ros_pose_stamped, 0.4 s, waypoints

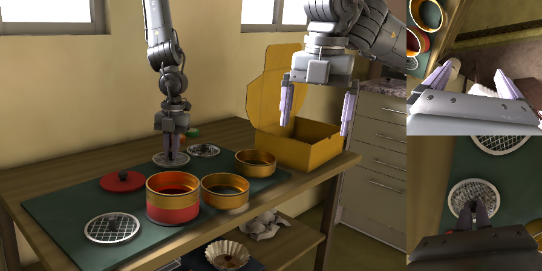R 193 -449 48, 8 2 -100, -23 97 0, 14. L 391 -29 265, 0 0 -100, 0 100 0, 94. Camera 1025 59 444, -85 -41 -33, -45 89 3
right_pose: {position: {x: 0.1932, y: -0.4495, z: 0.0483}, orientation: {x: -0.115, y: 0.992, z: 0.003, w: 0.041}}
right_gripper: {position: 0.0137}
left_pose: {position: {x: 0.3905, y: -0.0290, z: 0.2646}, orientation: {x: 0.000, y: 1.000, z: -0.001, w: 0.001}}
left_gripper: {position: 0.0940}

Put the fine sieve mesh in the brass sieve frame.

right_pose: {position: {x: 0.2501, y: -0.4145, z: 0.1071}, orientation: {x: -0.115, y: 0.992, z: 0.003, w: 0.041}}
right_gripper: {position: 0.0000}
left_pose: {position: {x: 0.3907, y: -0.0293, z: 0.2646}, orientation: {x: 0.001, y: 1.000, z: -0.001, w: 0.001}}
